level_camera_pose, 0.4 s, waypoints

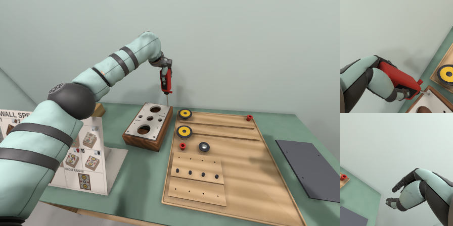R 527 207 238, 11 94 32, 32 -34 88, 9, tips 13 24 104, 13 55 106, 5 37 62. L -26 273 544, 0 100 0, -40 0 -92, 36, tips 13 -14 104, 18 -63 105, 3 -62 104. Base. Head 9 29. Camera 522, -2 67 74, 100 4 0
R632552310511594532532466588009t500500500i500500500m500500500 L493568386500600500460500408036t500500500i500500500m500500500 B500500500 E500500

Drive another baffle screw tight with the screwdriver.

Rt500499500 L493569386500600500460500408020t502473493i499516496m500512496
